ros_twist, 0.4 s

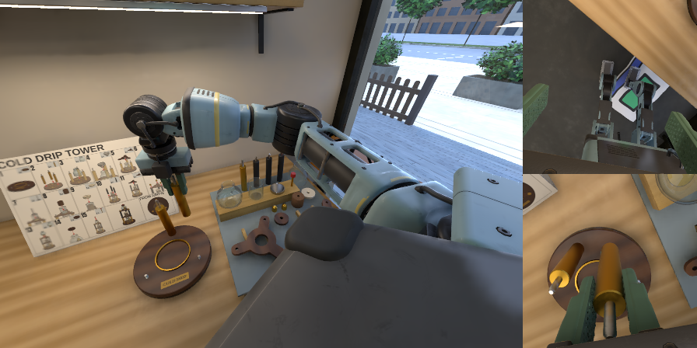R 573 -208 207, 1 -1 -100, -68 -73 0, 24. L 329 159 404, 0 0 -100, 0 -100 0, 110. Base. Head -50 38. Camera 154 -66 557, 51 -60 -62, -77 -64 0

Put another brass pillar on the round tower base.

right_twist: {linear: {x: -0.053, y: 0.187, z: -0.076}, angular: {x: 0.00, y: 0.01, z: 0.71}}
right_gripper: {position: 0.015}
left_twist: {linear: {x: 0.000, y: 0.000, z: 0.000}, angular: {x: 0.00, y: 0.00, z: 0.00}}
left_gripper: {position: 0.110}
cmd_vel: {linear: {x: 0.000, y: 0.000}, angular: {z: 0.000}}
head: {pan: 0.00, tilt: 0.00}
